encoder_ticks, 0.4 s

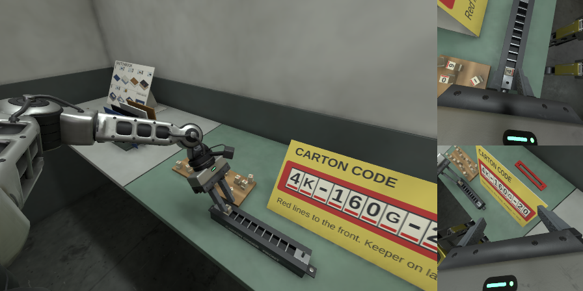R joints 72 72 -40 106 -75 87 -15, 447 -292 314, 40 47 -79, 77 -64 0, 110. L joints 88 60 -107 101 -60 55 -70, 418 181 66, -6 -57 -82, -99 11 0, 27. Torso joints 402. Base. Head 29 34. Camera 118 42 475, 73 40 -56, 48 -88 0
2865,2872,1599,3255,1195,3033,1880,110,3054,2730,833,3203,1365,2675,1251,27,402,0,0,2048,2373,2431

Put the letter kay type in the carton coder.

2862,2874,1598,3256,1195,3029,1878,110,3147,2757,776,3295,1182,2521,1722,27,404,0,0,2048,2373,2431
